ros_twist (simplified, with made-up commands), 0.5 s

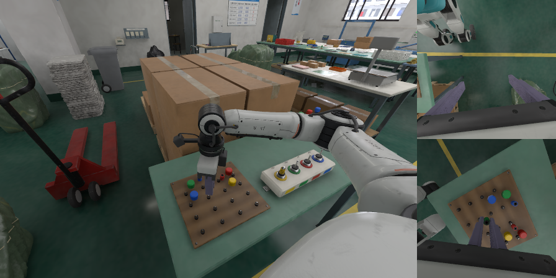R 414 -247 81, 0 0 -100, 70 -71 0, 17. L 418 342 280, 0 0 -100, 0 100 0, 128. Base. Camera 142 -50 528, 66 -46 -59, -58 -82 0

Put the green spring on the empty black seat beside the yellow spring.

right_twist: {linear: {x: -0.060, y: -0.218, z: 0.043}, angular: {x: -0.01, y: 0.00, z: 0.00}}
right_gripper: {position: 0.011}
left_twist: {linear: {x: 0.000, y: 0.000, z: 0.000}, angular: {x: 0.00, y: 0.00, z: 0.00}}
left_gripper: {position: 0.128}
cmd_vel: {linear: {x: 0.000, y: 0.000}, angular: {z: 0.000}}
